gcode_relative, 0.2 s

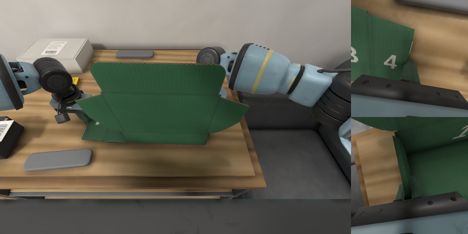R 481 -100 843, -44 2 -90, 3 100 1, 9. L 500 328 824, 0 5 -100, 2 100 5, 0. Base. Head 0 55. Camera 187 1 1290, 58 0 -82, 0 -100 0

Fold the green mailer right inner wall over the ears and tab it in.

T1 G91 G1 X0.0 Y0.0 Z0.0 A0.0 B0.0 C0.0 S0.0
T2 G91 G1 X-0.4 Y-3.2 Z5.0
